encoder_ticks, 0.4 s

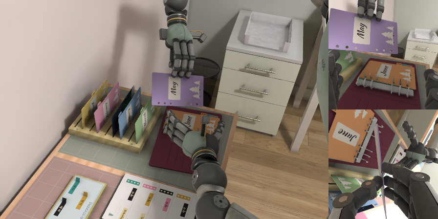R joints 99 64 -110 99 -60 48 6, 461 -232 178, -24 71 -66, -49 50 71, 0, tips 0 -8 144, 23 5 147, 0 6 146, -23 6 146. L joints -9 11 -17 116 -58 -10 101, 387 -98 110, 26 -95 -16, -96 -25 -8, 126, tips 0 76 145, 23 -74 147, 0 -74 147, -23 -74 147. Torso joints 737. Base. Camera 352 633 747, 13 -76 -63, -98 -21 6
3173,2774,794,3172,1369,2593,2120,0,0,-8,144,23,5,147,0,6,146,-23,6,146,1941,2178,1858,3372,1390,1937,3203,126,0,76,145,23,-74,147,0,-74,147,-23,-74,147,737,0,0,2048

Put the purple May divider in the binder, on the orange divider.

3029,2888,810,3194,1511,2635,2207,0,0,5,137,23,-4,143,0,-1,143,-23,-3,142,1941,2178,1858,3371,1390,1938,3203,126,0,76,145,23,-74,147,0,-74,147,-23,-74,147,737,0,0,2048
